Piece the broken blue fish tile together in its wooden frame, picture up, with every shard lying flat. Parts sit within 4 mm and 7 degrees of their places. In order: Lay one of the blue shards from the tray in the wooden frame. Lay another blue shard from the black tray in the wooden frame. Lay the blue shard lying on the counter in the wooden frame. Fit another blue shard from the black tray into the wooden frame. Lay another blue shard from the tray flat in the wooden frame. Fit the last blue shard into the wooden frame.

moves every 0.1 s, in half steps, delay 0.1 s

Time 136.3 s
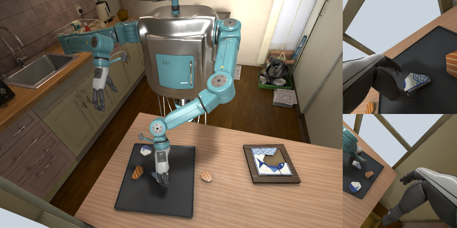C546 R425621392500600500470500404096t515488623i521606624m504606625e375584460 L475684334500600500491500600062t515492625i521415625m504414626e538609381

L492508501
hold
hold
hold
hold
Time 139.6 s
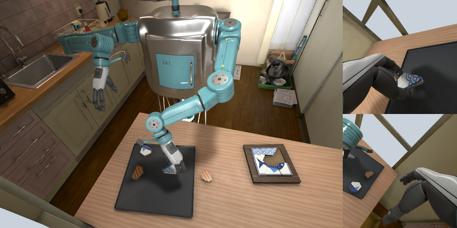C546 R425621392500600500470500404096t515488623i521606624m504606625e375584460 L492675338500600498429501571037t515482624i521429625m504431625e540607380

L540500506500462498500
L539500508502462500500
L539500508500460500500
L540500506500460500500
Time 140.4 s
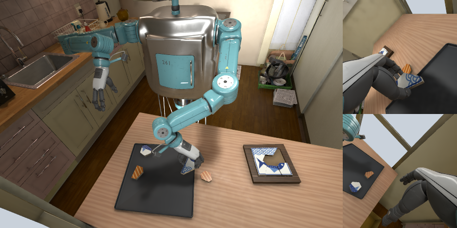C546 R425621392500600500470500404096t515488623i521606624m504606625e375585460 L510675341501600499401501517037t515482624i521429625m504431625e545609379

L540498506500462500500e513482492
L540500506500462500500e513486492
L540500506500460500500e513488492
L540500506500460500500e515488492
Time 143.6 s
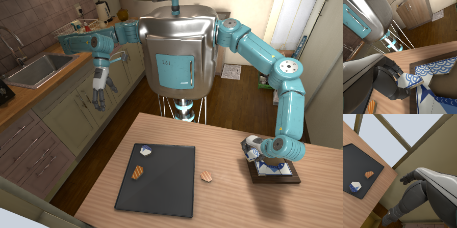C546 R425621392500600500470500404096t515488623i521606624m504606625e375585460 L575675348502600500552499415037t515482624i521429625m504431625e601603387

L538500501500462500500
L538500501500462500500
L538498501500462500500
L538498501498460498500
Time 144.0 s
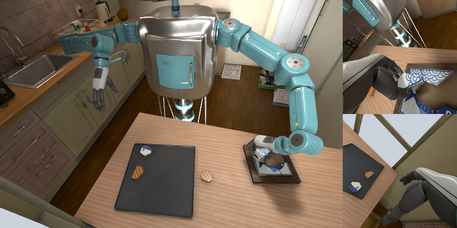C546 R425621392500600500470500404096t515488623i521606624m504606625e375585460 L583675348502600501574499432037t515482624i521429625m504431625e608603392

L538500501498460498500
L538500501498462500500
L538500501500462500500
L538500500500460500500
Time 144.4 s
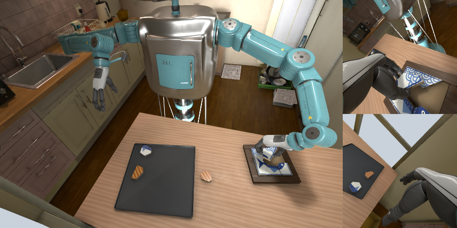C546 R425621392500600500470500404096t515488623i521606624m504606625e375585460 L592675348503600501590498456037t515482624i521429625m504431625e615601398

L538504500498460500500
L538508501498462500500
L536510501498462500500
L535510499498464500500
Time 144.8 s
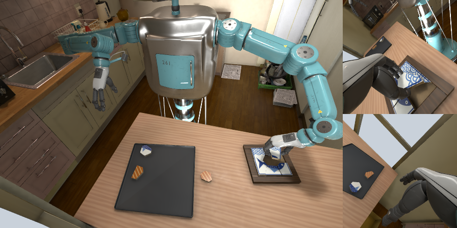C546 R425621392500600500470500404096t515488623i521606624m504606625e375585460 L600677348503600501599498484037t515482624i521429625m504431625e620600404

L522506499500476500500
L508502499
hold
L500500500
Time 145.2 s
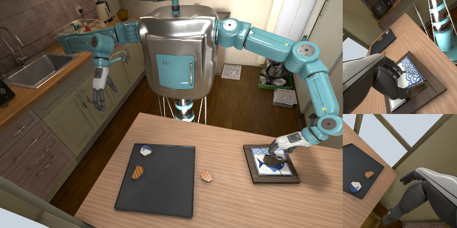C546 R425621392500600500470500404096t515488623i521606624m504606625e375585460 L602677348502600501600498495037t515482624i521429625m504431625e622600406

hold
L506502501500492498500
L514508500498478498500
L518510501498472500500
L514506500500476500500
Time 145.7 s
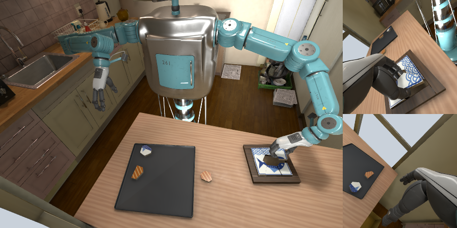C546 R425621392500600500470500404096t515488623i521606624m504606625e375585460 L604679348503600501600497505037t515482624i521429625m504431625e624599409

L508504499500486500500
L502506500
hold
L500502500
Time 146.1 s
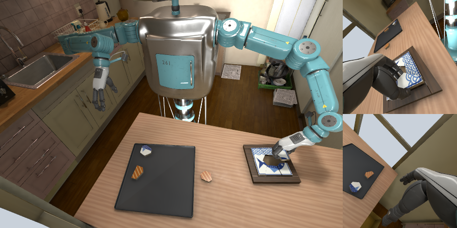C546 R425621392500600500470500404096t515488623i521606624m504606625e375585460 L606680348503600501599497513037t515482624i521429625m504431625e624599410

hold
hold
hold
L498504498506500499500
L499508496510500497500
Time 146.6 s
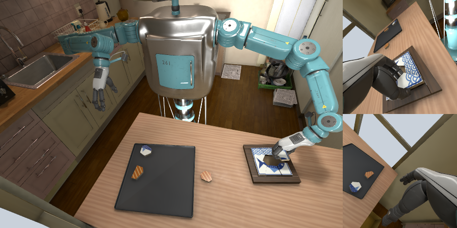C546 R425621392500600500470500404096t515488623i521606624m504606625e375585460 L606680348503600502599497513037t515482624i521429625m504431625e624599409

L499514496508500497500
L498518498
L494516499
L490510497
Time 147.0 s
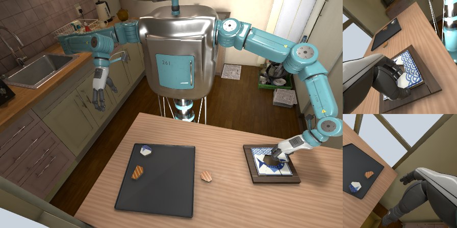C546 R425621392500600500470500404096t515488623i521606624m504606625e375585460 L606683348504600507599495513037t515482624i521429625m504431625e621602406

L494506497
L500504500
hold
hold
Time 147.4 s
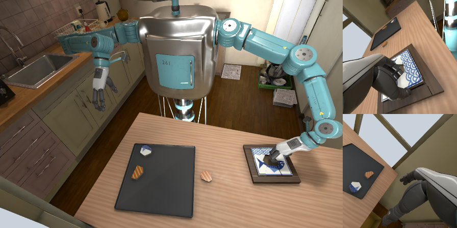C546 R425621392500600500470500404096t515488623i521606624m504606625e375585460 L604685348504600507599495513037t515482624i521429625m504431625e621602405

hold
L500500500t500497500i500502500m500501500
Lt499500500i500501500m500501500
Lt500501500i500499500m500499500
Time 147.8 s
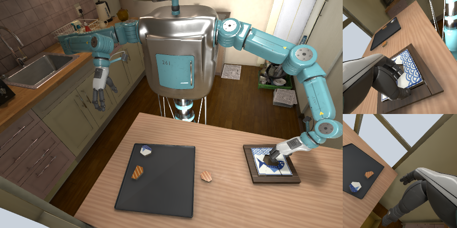C546 R425621392500600500470500404096t515488623i521606624m504606625e375585460 L605685348504600507599495513038t515483624i521428625m504431626e621602405

Lt500501500i500498500m500498500
Lt500502500i500497500m500497500
Lt500503500i500497500m500497500
Lt500508500i500492500m500488500
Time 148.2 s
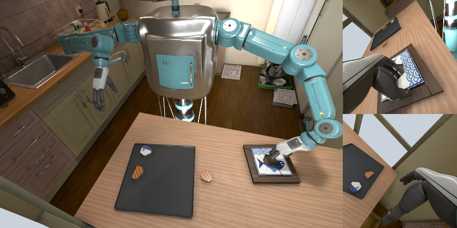C546 R425621392500600500470500404096t515488623i521606624m504606625e375585460 L605685348504600507599495513043t515485624i521425625m504428626e621602405

Li500490500m500487500
Lt501504500
hold
hold
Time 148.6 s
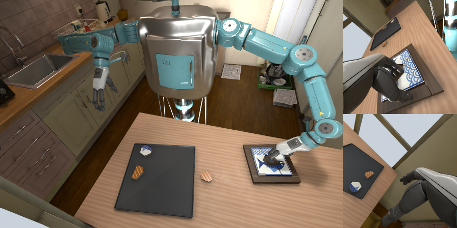C546 R425621392500600500470500404096t515488623i521606624m504606625e375585460 L605685348504600507599495513060t515491624i521416625m504416626e621602405

hold
L500498500
L502494500
L502490500
L502482500
L500478500
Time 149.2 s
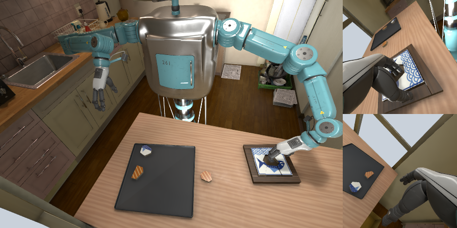C546 R425621392500600500470500404096t515488623i521606624m504606625e375585460 L605683348505600507599495513060t515491624i521416625m504416626e621601406

L500476500
L500482500
hold
hold
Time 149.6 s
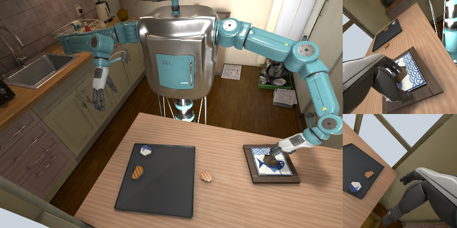C546 R425621392500600500470500404096t515488623i521606624m504606625e375585460 L605679348504600507599495513060t515491624i521416625m504416626e623600407

hold
Li500499500m500501499
Lt500505501i499493501m500512496
Lt500512500i497486500m501530481
Lt500517499i495484499m501536463
